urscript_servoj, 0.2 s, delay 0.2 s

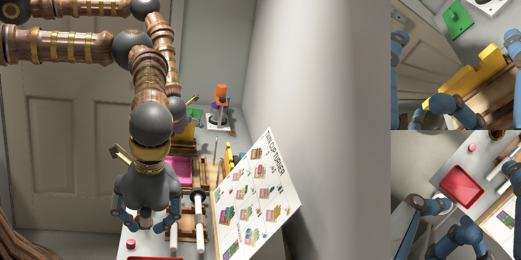R joints -11 91 92 97 -90 -100 -86, 603 -544 203, 0 21 -98, 100 -1 0, 30, tips 0 -25 179, 109 0 179, 0 25 179, 26 0 113. L joints 12 98 -131 92 -95 103 77, 659 235 92, 1 82 -57, 100 -1 0, 195, tips 0 113 178, 110 0 179, 0 -107 179, 26 0 114. Torso joints 360. Base. Camera 627 -1335 826, 7 90 -43, 100 -3 9
servoj([-0.1986, 1.5968, 1.6048, 1.7008, -1.5738, -1.7432, -1.4938]) # right
rq_move(216) # right
set_thumb([0.000, -0.025, 0.179]) # right
set_index([0.109, 0.000, 0.179]) # right
set_middle([0.000, 0.025, 0.179]) # right
set_ring([0.026, 0.000, 0.113]) # right
servoj([0.2018, 1.7021, -2.2778, 1.5974, -1.6654, 1.8014, 1.3523]) # left
rq_move(0) # left
set_thumb([0.000, 0.113, 0.178]) # left
set_index([0.110, 0.000, 0.179]) # left
set_middle([0.000, -0.107, 0.179]) # left
set_ring([0.026, 0.000, 0.114]) # left
set_torso([0.360])
set_base([0.000, 0.000, 0.0000])

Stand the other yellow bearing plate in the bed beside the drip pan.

set_thumb([0.000, -0.024, 0.179]) # right
rq_move(44) # left
set_thumb([0.000, 0.093, 0.179]) # left
set_middle([0.000, -0.084, 0.184]) # left
set_base([0.000, 0.000, -0.0003])
